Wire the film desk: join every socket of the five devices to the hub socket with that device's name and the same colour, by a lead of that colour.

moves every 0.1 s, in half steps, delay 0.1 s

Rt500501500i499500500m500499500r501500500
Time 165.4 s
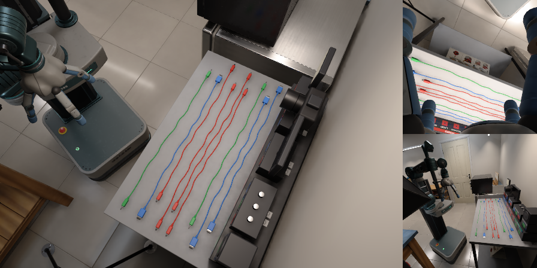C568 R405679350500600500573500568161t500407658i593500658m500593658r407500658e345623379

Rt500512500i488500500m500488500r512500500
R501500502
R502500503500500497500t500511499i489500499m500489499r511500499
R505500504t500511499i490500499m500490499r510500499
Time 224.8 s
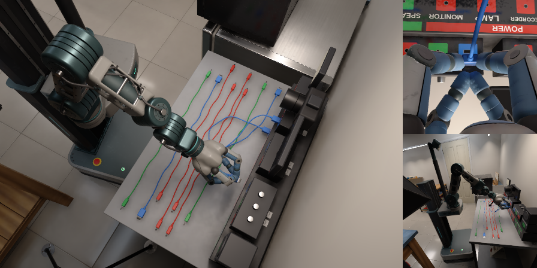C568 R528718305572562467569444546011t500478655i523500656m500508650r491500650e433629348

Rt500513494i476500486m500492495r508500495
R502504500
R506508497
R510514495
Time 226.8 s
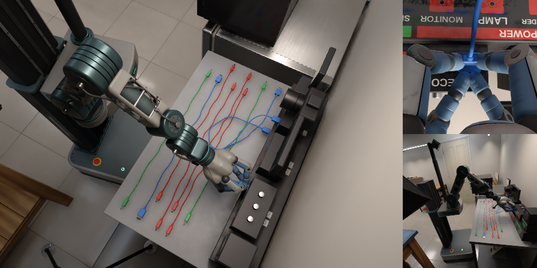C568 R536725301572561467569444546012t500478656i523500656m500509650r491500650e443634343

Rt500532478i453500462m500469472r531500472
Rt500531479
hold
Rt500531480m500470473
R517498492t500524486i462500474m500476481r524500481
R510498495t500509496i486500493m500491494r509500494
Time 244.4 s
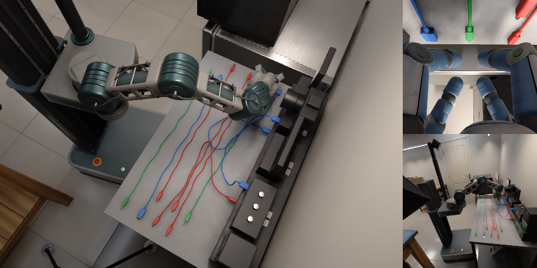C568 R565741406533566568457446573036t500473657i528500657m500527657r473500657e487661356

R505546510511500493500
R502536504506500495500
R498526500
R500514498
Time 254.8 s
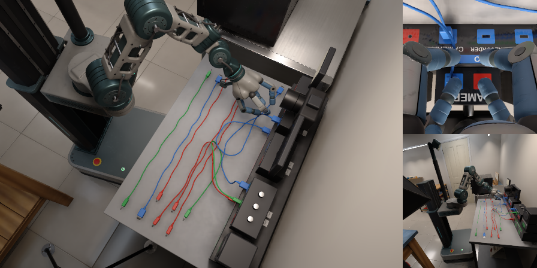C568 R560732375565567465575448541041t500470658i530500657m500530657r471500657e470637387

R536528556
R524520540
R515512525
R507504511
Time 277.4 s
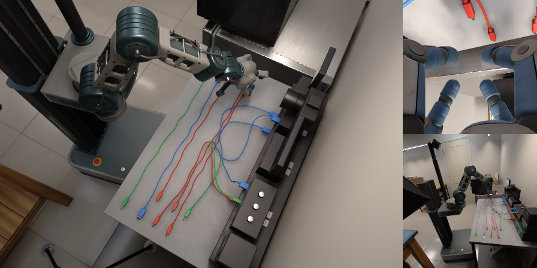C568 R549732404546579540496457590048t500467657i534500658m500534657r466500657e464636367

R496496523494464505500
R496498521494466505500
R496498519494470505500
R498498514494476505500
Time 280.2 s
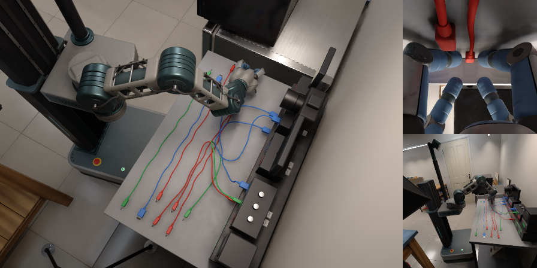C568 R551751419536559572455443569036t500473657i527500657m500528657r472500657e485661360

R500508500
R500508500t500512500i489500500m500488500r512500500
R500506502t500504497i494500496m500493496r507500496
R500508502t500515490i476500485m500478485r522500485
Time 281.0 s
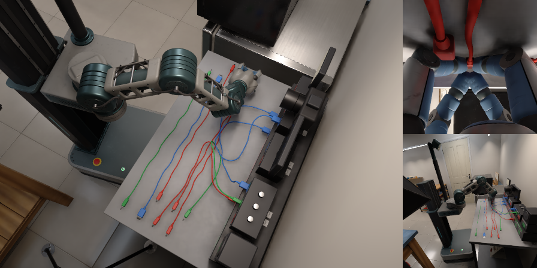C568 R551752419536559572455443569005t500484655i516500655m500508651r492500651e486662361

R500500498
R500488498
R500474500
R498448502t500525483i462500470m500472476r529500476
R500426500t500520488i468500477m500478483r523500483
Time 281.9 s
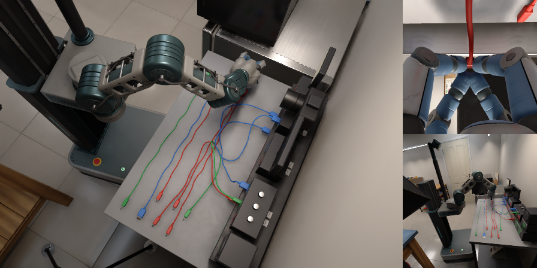C568 R551732418540558570459442571008t500483655i517500655m500509651r491500652e476648361

R495456472500538500500t500513493i480500488m500488493r512500492
R495468472502538498500t500516491i475500484m500483489r517500489
R497478472502540498500m500484489r516500489
R497484472500540498500r517500489
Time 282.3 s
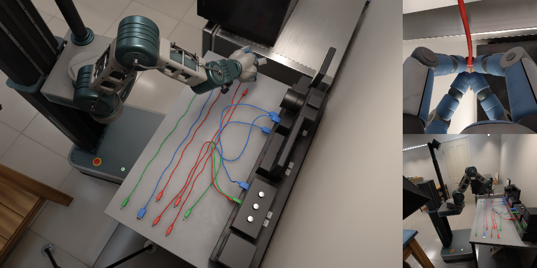C568 R551721412558558558479442579008t500483655i517500655m500509652r491500652e463636363

R497490474500538498500t500519489i470500480m500479485r521500485
R497494474500540500500t500523486i466500475m500475481r525500480
R497498474500540500500t500519489i470500480m500479485r521500485
R495498476500540498500t500522487i466500475m500475481r525500481
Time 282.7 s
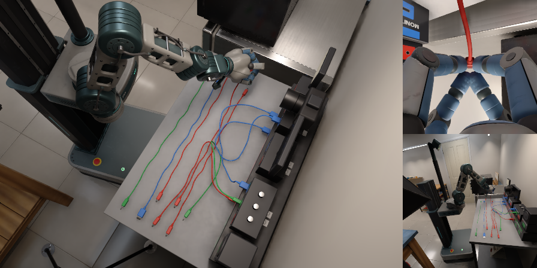C568 R550718405574557537505441581007t500483655i517500655m500509651r491500651e453630369

R497500474500540498500t500525483i462500470m500471476r529500476
R499500472500540498500t500528480i458500464m500468471r532500471
R501502472500540500500t500529479i457500462m500467469r534500469
R501502472500540500500t500529480e508502537
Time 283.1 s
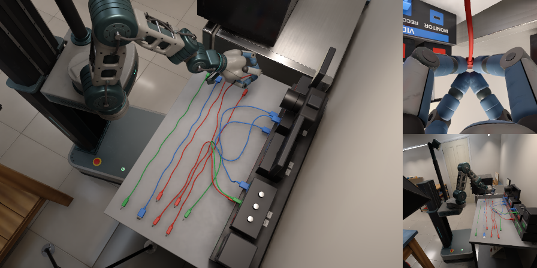C568 R550718399581555518524441577006t500484655i517500655m500508651r492500651e451628374

R503502472498540498500e514508541
R505502469498542498500
R511504469500542498500
R516506466500542498500
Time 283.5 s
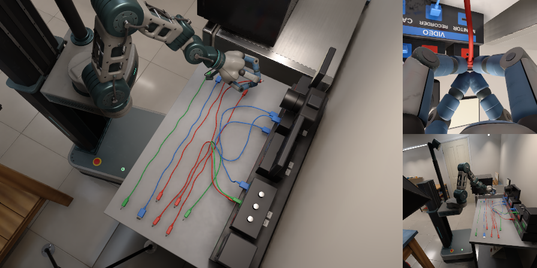C568 R550718392584555494544440567005t500484654i517500655m500508651r492500651e453628381

R522508459498540498500
R530510459498538498500
R542512457498530500500
R550514458498522500500
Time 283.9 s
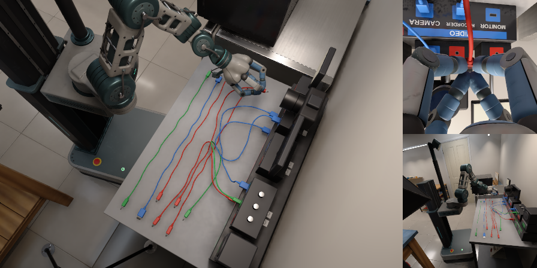C568 R555719383579553470560440552005t500484654i517500655m500508651r492500651e462632390

R543512467
R528508483
R513502493t500527482i459500465m500469473r531500472
Rt500522487i464500473m500475480r526500480
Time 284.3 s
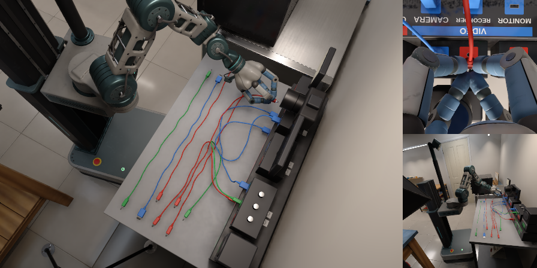C568 R563721377576553462565440547005t500484654i517500655m500508651r492500651e470636391

Rt500517491i471500480m500481487r519500486
Rt500512494i478500486m500488492r512500492
Rt500511495i479499488m500489493r511500493
R502502500t500512494
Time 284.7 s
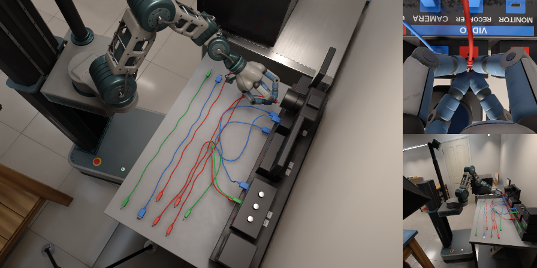C568 R564721376576553462565440547007t500483655i517500655m500509651r491500652e470636391

R504506498
R508512495
R512518495
R513520493
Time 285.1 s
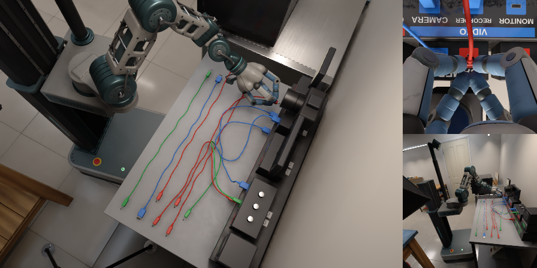C568 R565723376576553462565440547008t500483656i517500655m500509652r491500652e471637391

R515518494
R513510493
R511504493
R510500495
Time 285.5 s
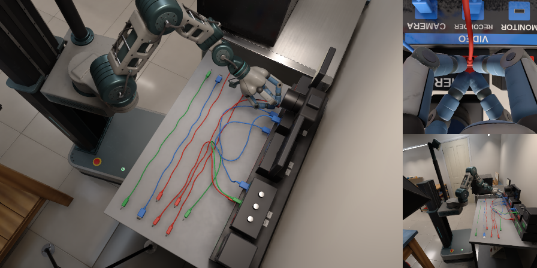C568 R568726374576553462565440547008t500483656i517500655m500509652r491500652e475640392

R510500495
R510502495
R512500495
R510498495500500498500
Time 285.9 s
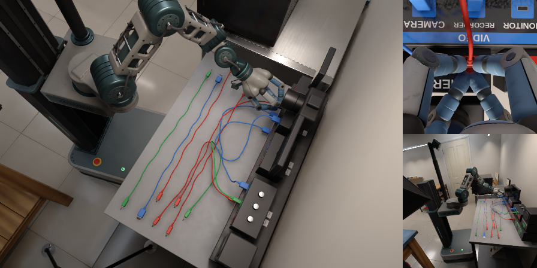C568 R570726373576553462565440547008t500483656i517500655m500509652r491500652e476640391

R506498497497500494500t500514493i476499485m500486491r515500491
R506498497497500490500t500518490i471499481m500481487r519500486
R510496497495500490500t500521487i467499476m500477482r524500482
R513494493495500490500t500524485i463499471m500473478r527500478
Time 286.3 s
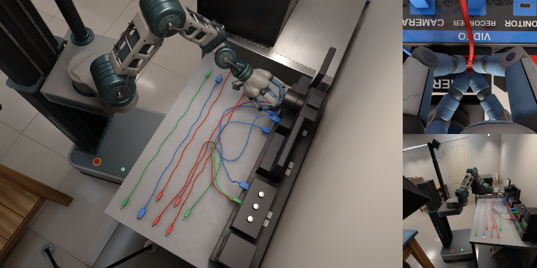C568 R571726373577550462563439548007t500483655i517500655m500509652r491500652e477641392

R519496490497500490500t500526483i460499467m500470474r531500474
R523496488t500529480i457499462m500467470r534500469
R525494485497500494500i457499462
R525496487497500494500t500530479
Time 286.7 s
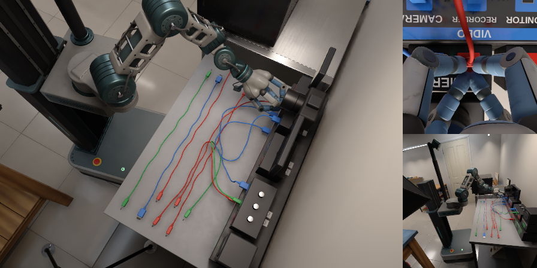C568 R572726372579546460561438549006t500484655i516500655m500508651r492500651e478643392

hold
hold
hold
hold
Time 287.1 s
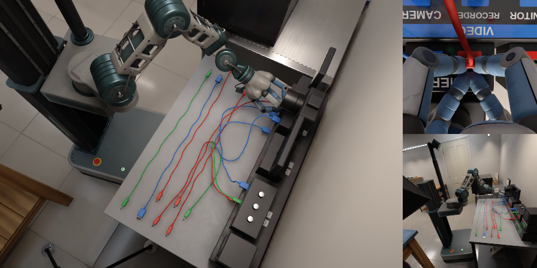C568 R574726371580544459560437549006t500484654i516500655m500508651r492500651e480644393

hold
R506498497t500523485i465500474m500474478r527500478
R500500502t500508496i487500493m500490494r510500494
R498500502t500499500i501500500m500501500r499500500
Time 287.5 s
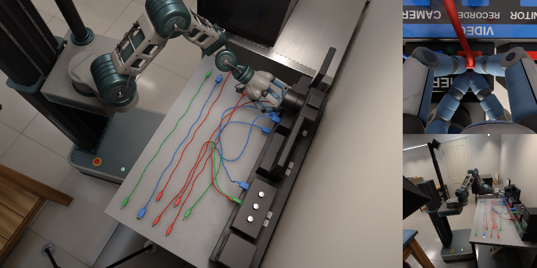C568 R574726371580544459559436549006t500484655i517500655m500508651r492500651e480644393

R494500503t500497500i503500500m500503500r497500500
R485498508t500496500i504500500m500504500r496500500
R471494515t500490501i509500501m500512503r487500503
R452484525t500488502i510500501m500514504r486500504
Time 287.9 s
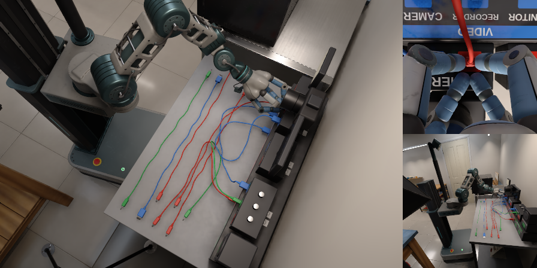C568 R572725372580544460559436549016t500479655i522500656m500513652r487500652e479644393

R433480527500504500500t500493502i507500501m500513504r487500504
R413478515502512504500i503500501m500508503
R405478498505522508500m500505502r495500502
R411482473505530510500r497500501
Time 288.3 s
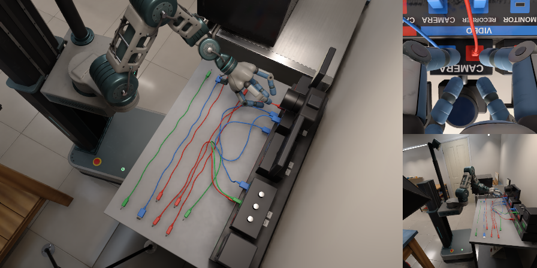C568 R556721376578546457563437545039t500470657i530500657m500527657r473500657e470638397

R425488454505536512500
R434492443507540511500m500501500
R435494439509540509500
R435494439509538509500
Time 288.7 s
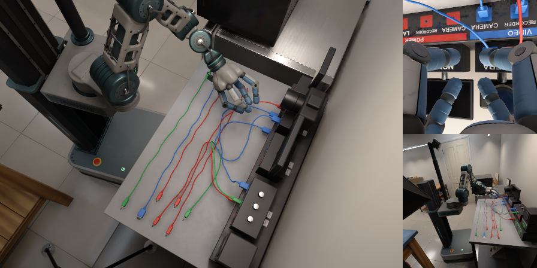C568 R540719366561553442576440525041t500470657i530500658m500529657r471500657e463632395

R435496437509538509500
R435498437511540509500e480492466
R435500437511540509500e482496464
R435502437513538507500
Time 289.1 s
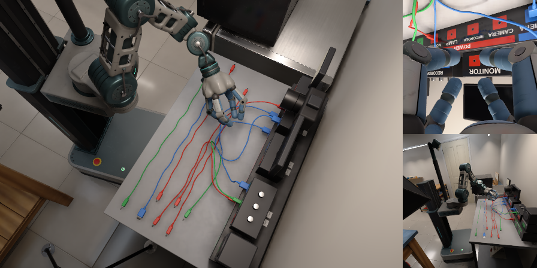C568 R526719353540561432583444498041t500470657i530500658m500529657r471500657e458630388

R437506438513538505500
R437508438513538505500
R435508439513538505500
R433510439513538505500
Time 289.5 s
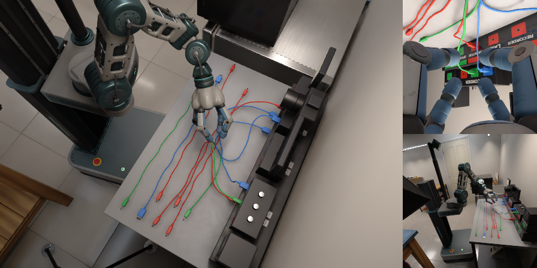C568 R511720340519569430580448471041t500470657i530500658m500530657r471500657e454628380

R435512439512536503500
R435514439512536501500
R433514437512538501500
R433516437514538501500
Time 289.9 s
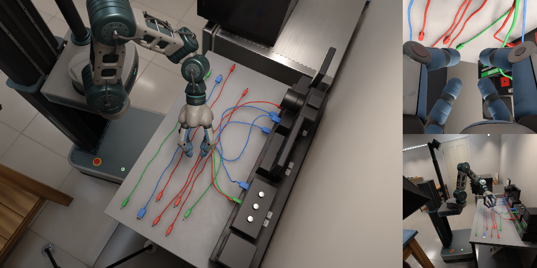C568 R497723327499575434570453446041t500470657i530500658m500530657r471500657e450627373

R435520439514536499500
R433522439512536497500
R433520441512536497500
R442518448512532497500
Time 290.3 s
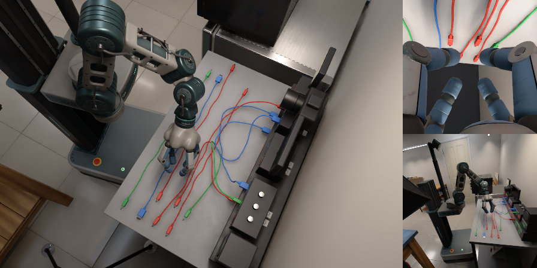C568 R482727314484581444551458425041t500470657i530500658m500530657r471500657e446627364

R451516457510526497500
R467510471506518497500
R480506482502510498500
R491502491
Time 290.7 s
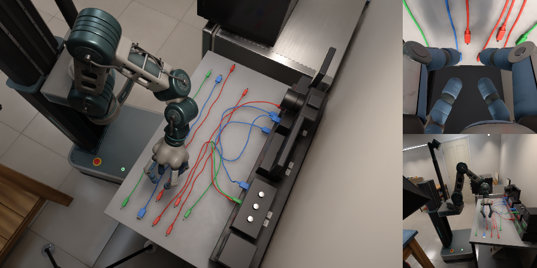C568 R473730306476585452537462415041t500470657i530500658m500530657r471500657e443627358

hold
R500500500500500500500
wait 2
R500502498498500502500t500502499i496500499m500497499r504500499
R498508496494500505500t500508497i487500495m500488495r512500495
R495516490489500507500t500503499i494500498m500495498r506500498
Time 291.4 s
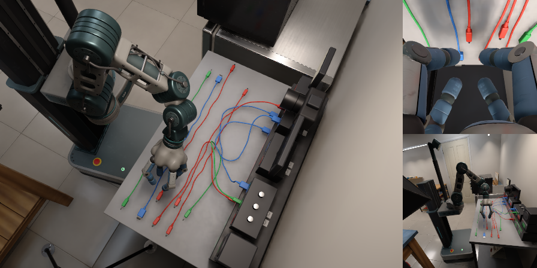C568 R472731305476584452536462415040t500470657i529500657m500529657r471500657e443627357

R493524487481498508500t500508497i488500495m500488495r512500495
R490534483475498513500t500497502i506500503m500506503r494500503
R488540481471498515500r492500503
R490544479469498513500
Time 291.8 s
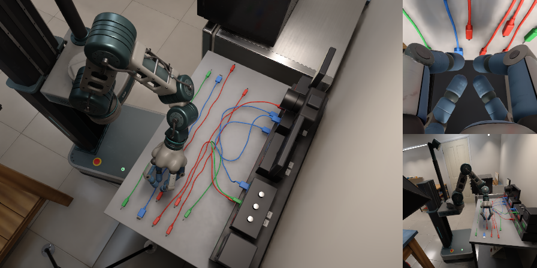C568 R470736302471576442539454420024t500477655i520500654m500520654r481500654e454631358

R490548481473498511500e584566511
R493548487481498510500e567562509
R495546492488500505500e551554505
R498538498494500503500
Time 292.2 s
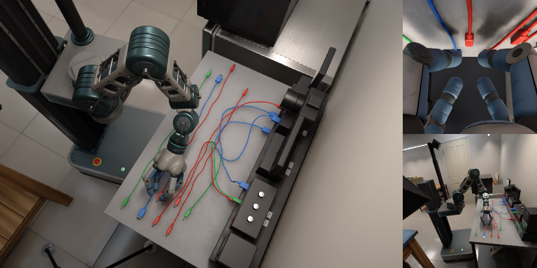C568 R468745298465561429545444430037t500472657i527500658m500528657r472500657e471644360

R498526500
R498512500
R500504500i501500500
hold
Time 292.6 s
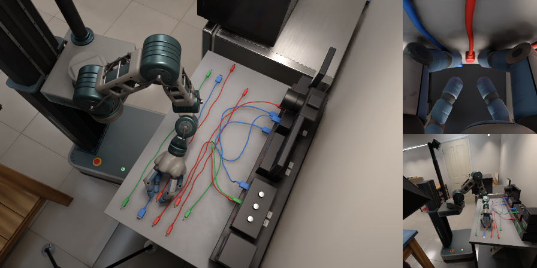C568 R467750298464558427545443432036t500473657i527500657m500528657r472500657e476650361

Ri502500500
Rt500498500
Rt500511500i489500500m500489500r511500500
R502506500
R502508498t500511500i489500500m500488500r512500500
R500508500t500504497i492500496m500492496r508500496
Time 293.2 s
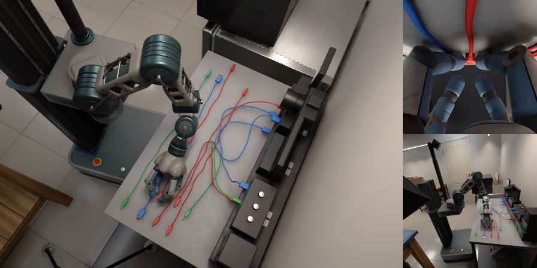C568 R468751298464559427545443431021t500481657i520500657m500521658r479500657e476650360

R500508500t500517489i473500482m500475483r525500483
R500508498t500528479i458500464m500462466r538500467
R500508500t500534476i452500458m500461464r539500465
Rm500463467r537500467
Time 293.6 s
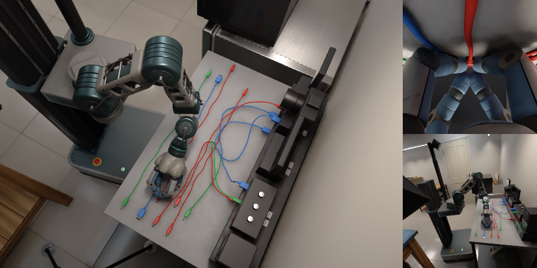C568 R468752297464559427545443432006t500484655i517500656m500509652r491500651e477651360

R500504500
hold
R500496500
R500484500
R500462500
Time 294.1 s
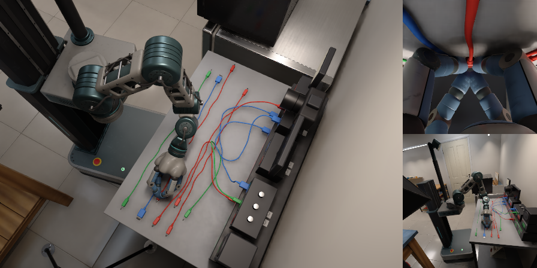C568 R468752298464559427545443431005t500484655i517500656m500508652r492500652e477651360

R500440500
R502418502500498500500
R507402505500494500500
R518400514500484500500
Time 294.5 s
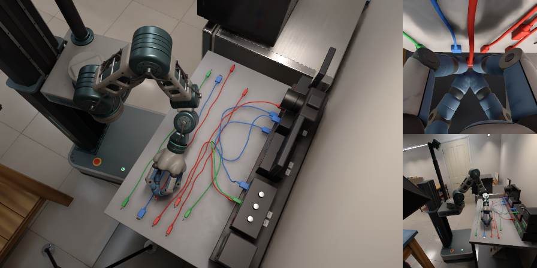C568 R468740298465559427546443432005t500484655i517500656m500508652r492500652e469641361

R533412525500474500500
R542432532498466500500
R546456533498462500500e444480518
R548474533500462502500e449492507
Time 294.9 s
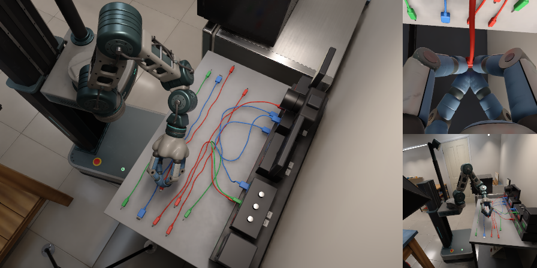C568 R474722302478560423557443440005t500484655i517500656m500508652r492500652e454630366

R546486533500462502500e454498505
R548492535500462500500e462498506
R548498535502460500500e468498503
R546500533502460500500e472496503
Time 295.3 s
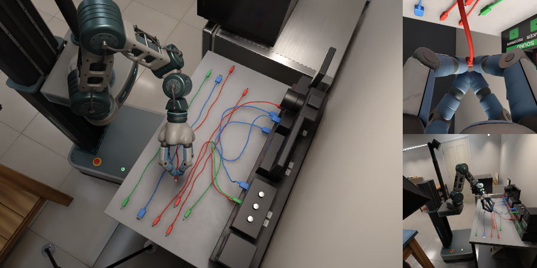C568 R485718309501560420571443459005t500484655i517500656m500508652r492500652e444629367

R546502533502462500500e474500503
R546502533500462500500e476500501
R546500533502462500500e474500497
R546500533502460500500e475498495
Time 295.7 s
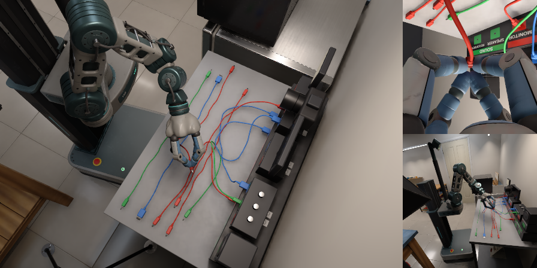C568 R495718317523560423580444480005t500484655i517500656m500508652r492500652e439628368

R546500533502460500500e475496493
R548504533502460500500
R550506531502462500500
R551510529500462500500
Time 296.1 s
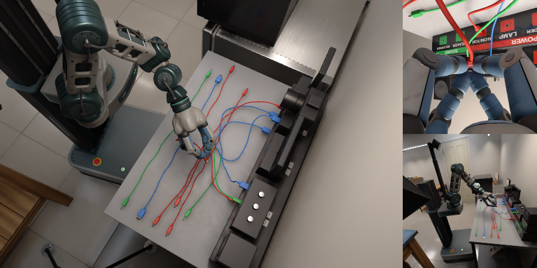C568 R506719324543561434583444503005t500484655i517500656m500508652r492500652e434628367

R553514529500460500500
R557522526502460500500
R563532521502462500500
R566546513502466500500
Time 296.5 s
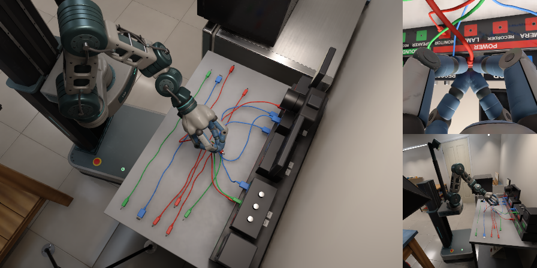C568 R518722331560561449579445526005t500484655i517500656m500508652r492500652e436628365

R565558505502470500500
R558562496502478500500
R547562489500488500500
R535552488500494500500
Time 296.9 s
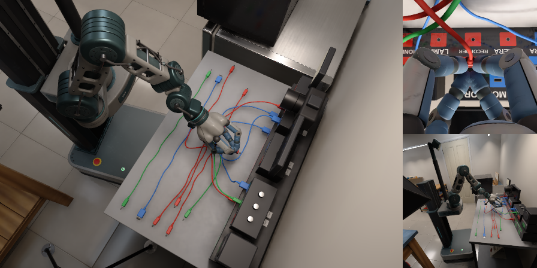C568 R532733333569562463572444542005t500484655i517500656m500508652r492500652e447634362

R521538490
R509520493
R504508498
hold
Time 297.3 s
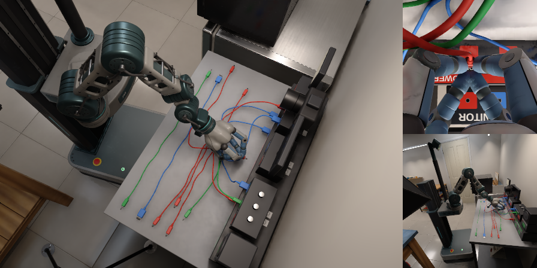C568 R537741331570562465571444544005t500484655i517500656m500508652r492500652e456639360

hold
hold
hold
hold
